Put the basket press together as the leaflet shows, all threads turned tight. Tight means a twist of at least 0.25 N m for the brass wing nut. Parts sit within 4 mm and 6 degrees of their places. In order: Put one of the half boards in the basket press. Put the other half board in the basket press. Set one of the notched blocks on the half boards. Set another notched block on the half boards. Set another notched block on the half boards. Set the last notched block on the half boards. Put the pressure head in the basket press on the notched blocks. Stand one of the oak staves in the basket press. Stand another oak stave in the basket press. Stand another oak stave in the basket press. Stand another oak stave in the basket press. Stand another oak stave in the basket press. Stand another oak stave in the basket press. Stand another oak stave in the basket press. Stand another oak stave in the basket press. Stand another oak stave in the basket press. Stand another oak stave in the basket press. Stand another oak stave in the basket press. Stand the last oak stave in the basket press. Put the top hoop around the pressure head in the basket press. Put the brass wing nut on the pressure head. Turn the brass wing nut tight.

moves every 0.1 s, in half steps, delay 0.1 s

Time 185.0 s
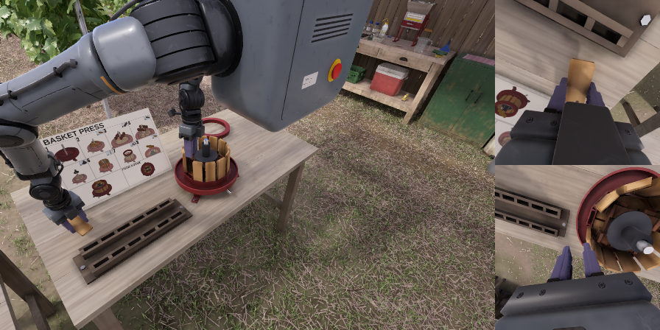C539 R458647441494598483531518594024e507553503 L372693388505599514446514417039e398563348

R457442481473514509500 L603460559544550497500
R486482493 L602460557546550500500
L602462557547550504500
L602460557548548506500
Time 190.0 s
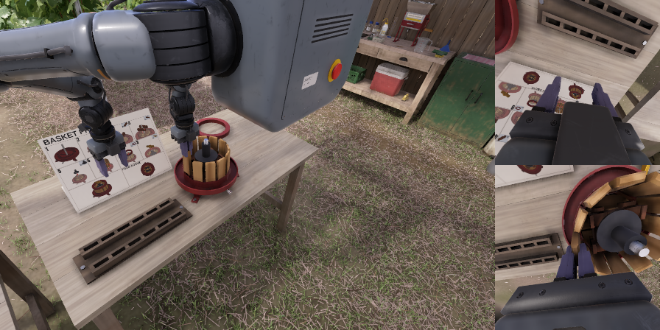C539 R453658452500600500568500573011e502558497 L400651415500600500441500419062e392541354

hold
hold
hold
R503504497501500502500
R505510496503500503500
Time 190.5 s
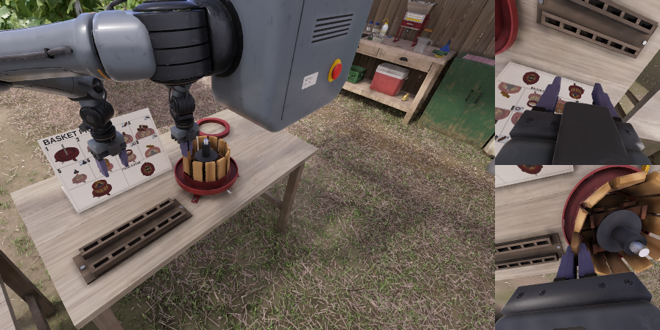C539 R453658452500600500568500573011e502558497 L400652415500600500441500420062e392542354

R507514495 L500500500
R505516496503500501500
R502522499
R500528500
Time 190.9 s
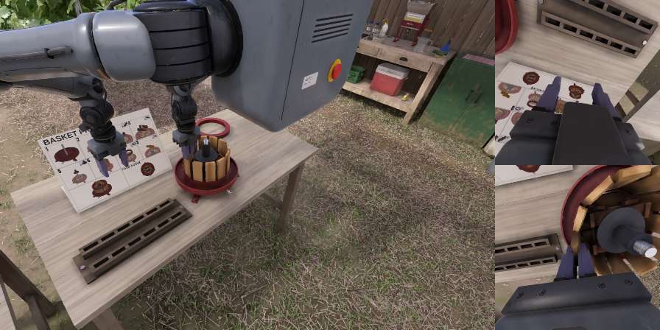C539 R455661451499600502568500573011e503560496 L400652415500600500441500420062e392542354

R498534501
R498534501
R499522503
hold
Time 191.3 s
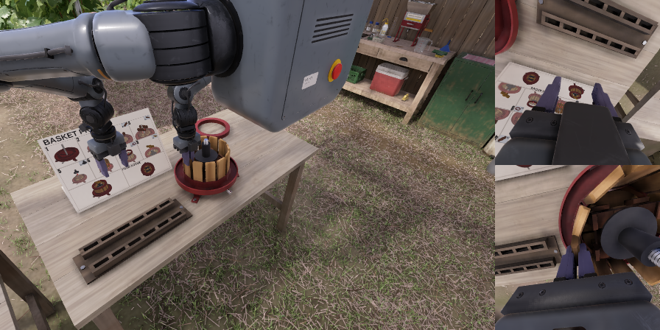C539 R455668451499600502568499573011e503563494 L400652415500600500441500420062e392542354

R500504500501500502500
R500504500
R500504500501500502513
hold
hold
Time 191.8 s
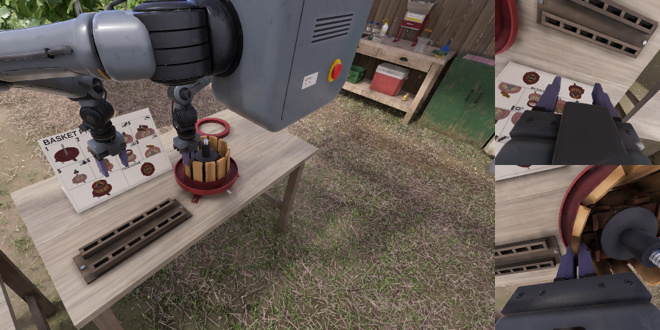C539 R455668451499600502568500573011e503563494 L400652415500600500441500420062e392542354

hold
hold
hold
R501494502
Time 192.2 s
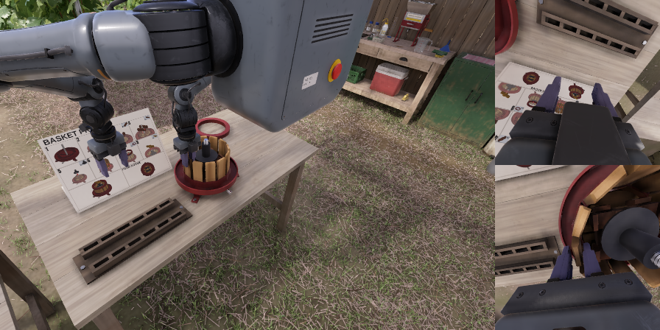C539 R455669451498600502568500573024e503564494 L400652415500600500441500420062e392542354

R498470501
R498444501e496466517
R500430500e495458519
R500424500
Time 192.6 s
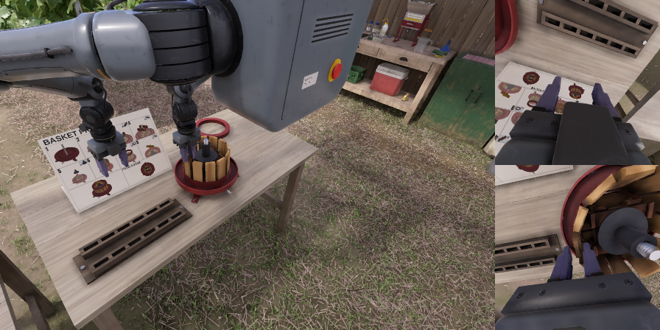C539 R455660451498600502568500573024e503560496 L400652415500600500441500420062e392541354

R500420500e490444517
R500424500e482424514
R500452500e485444506
hold
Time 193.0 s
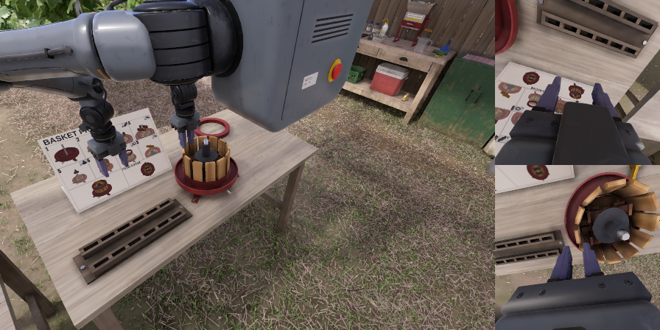C539 R454644451498600502568500573024e500547500 L400652415500600500441500420062e392542354

hold
R500500500
hold
hold
R500496500 L500496500
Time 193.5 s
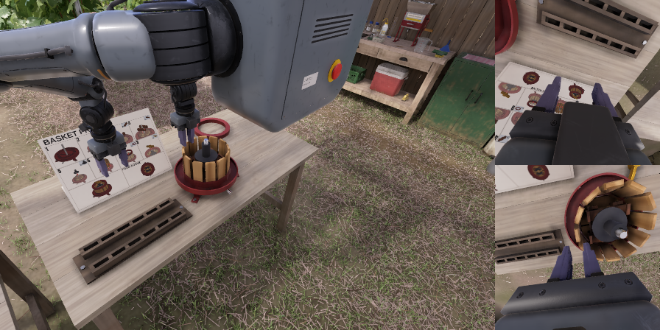C539 R455643451498600502568500573024e500545500 L400652415500600500441500420062e392542354

R500484500e500484500 L500482500e500484500
R498466501e500466500 L500466500e500466500
R498452501e500456500 L498454501e499456498
R500452500e501456502 L500452500e499456498
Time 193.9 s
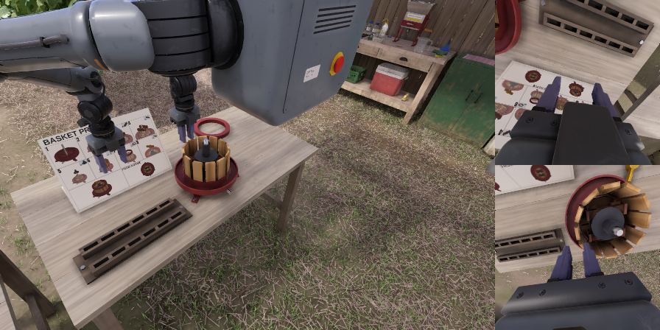C539 R454638451498600502568500573024e500541500 L400646415500600500441500420062e392538354

R500458500e500460500 L500456500e500460500
R500464500e500462500 L500462500e500462500
R500474500e499468498 L500474500e502468504
R500488500e499482498 Le502480506
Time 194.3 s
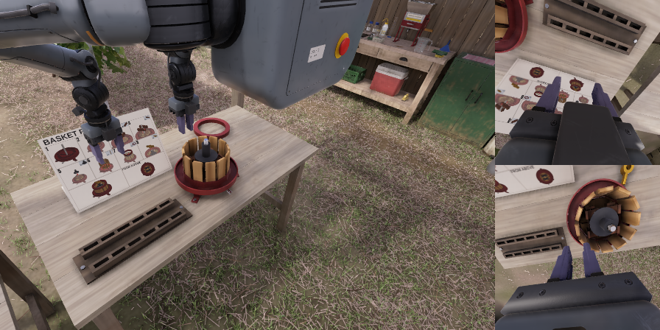C539 R455628451498600502568500573024e500532500 L400637415500600500441500420062e392528354

hold
hold
hold
hold
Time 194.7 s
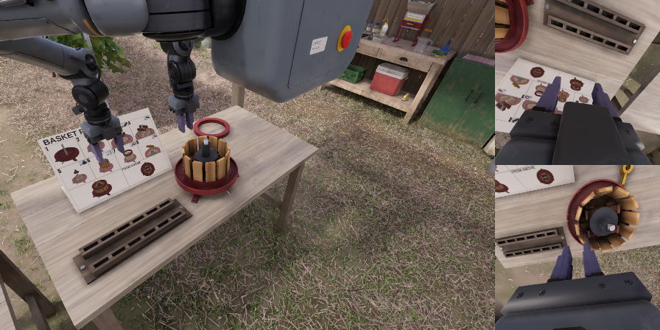C539 R455628451498600502568500573024e500529500 L400636415500600500441500420062e392526355

L500498500 B500498501
B502492509
B505482522
B508470536
B511459548
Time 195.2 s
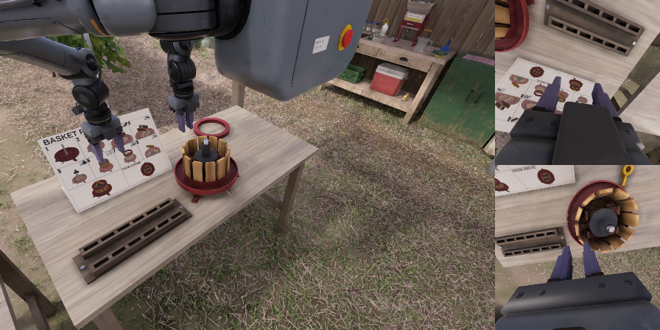C539 R454628452498600502566500575024e498529503 L401636414500600500443500418062e395526354

B515450558
B517444565
B518441569
B518440570
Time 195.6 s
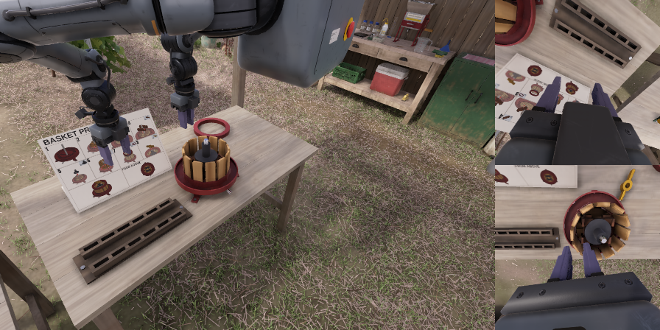C539 R454628459498600502552500585024e488529516 L408636413500600500458500409062e412526352

B518442569
B517447564
B515453557
B512461546
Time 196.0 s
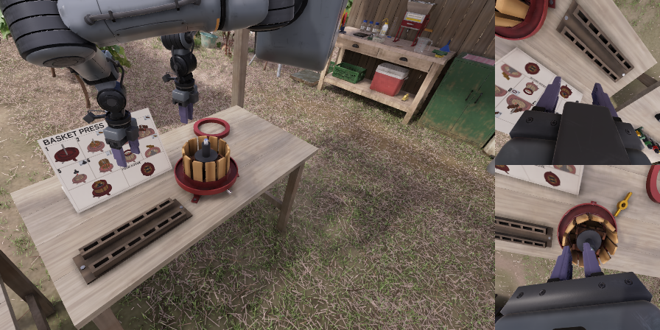C539 R452628468498600501533500594024e474529530 L416636413500600500478500402062e433526354

B508471534
B504483520
hold
hold
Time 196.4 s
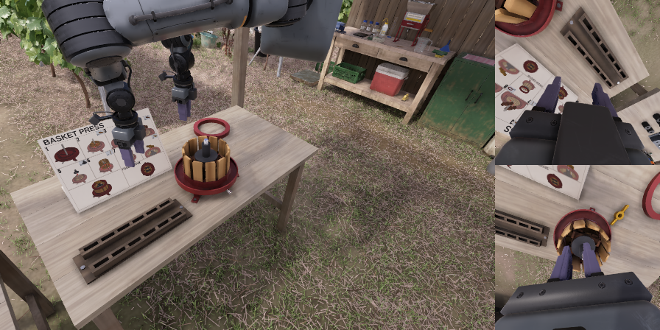C539 R450628472497600501523500597024e465529537 L420636413500600500489500401062e444526356

hold
hold
hold
hold
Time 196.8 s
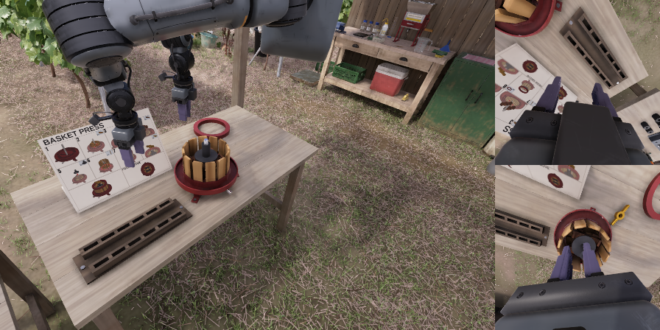C539 R450628471497600501523500597024e465529536 L420636413500600500489500401062e444526356

R513528542500528500525
R529556585498558501500
R539566603497568499500
R536564600497568499500
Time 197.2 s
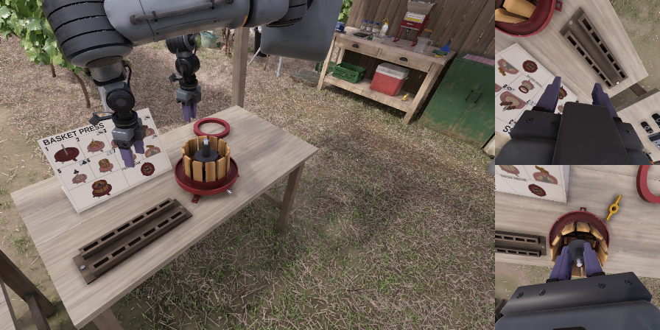C539 R454636483498600501549501587034e468534545 L420636413500600500489500401062e444526356

R533564599498568501500
R536564600500568500500
R536564600499568498500e566524570
R533564599497568499500
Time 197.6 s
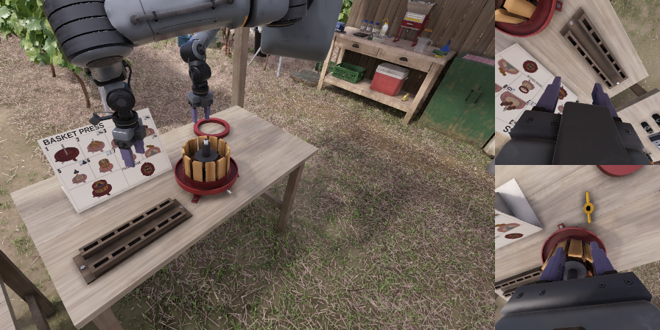C539 R461650506499600501586501551049e482543564 L420636413500600500489500401062e444526356

R533564599498566501500
R536566600500566500500
R535564598500568500500
R533562599498568501500e564516534
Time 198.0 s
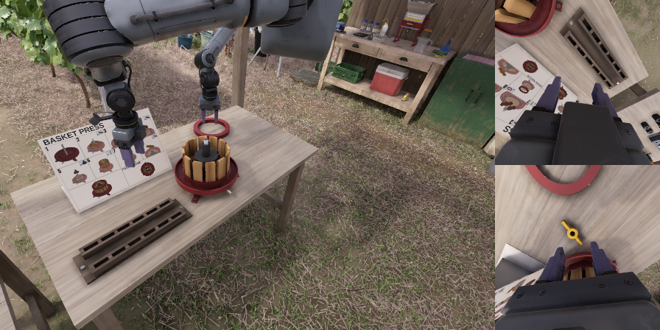C539 R469664528499600501600501501049e498548577 L420636413500600500489500401062e444526356

R533564599498566501500e557512528
R535564598500566500500
R534564596499566498500
R531562589500560500500
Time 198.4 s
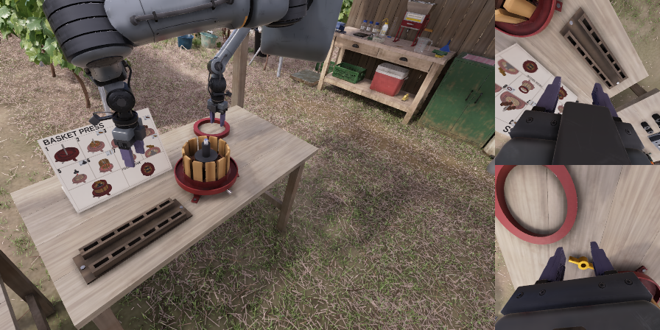C539 R476679550500600500587500451049e511551583 L420636413500600500489500401062e444526356

R520562563500542500500
R511560530500522500500
R501538508
hold
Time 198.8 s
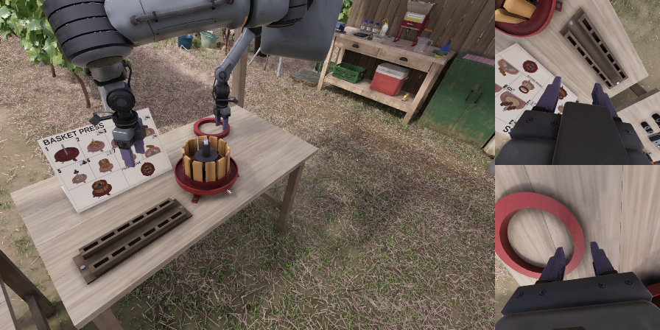C539 R480692561501600500571500429049e516558581 L420636413500600500489500401062e444526356

hold
R500498500500500500500
R502504499
R504524500
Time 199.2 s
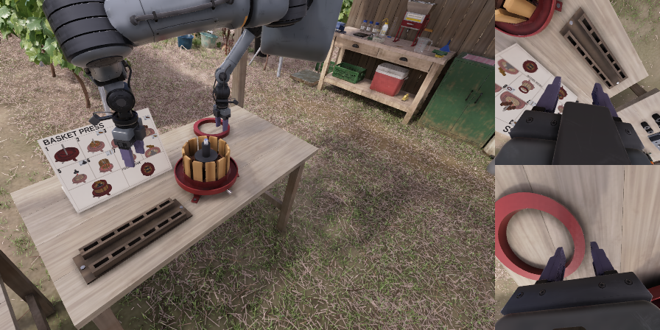C539 R479692562500600500571500430049e516559580 L420636413500600500489500401062e444526356

R508542499500502500500
R507544495
R502538499
R500534500e488520472
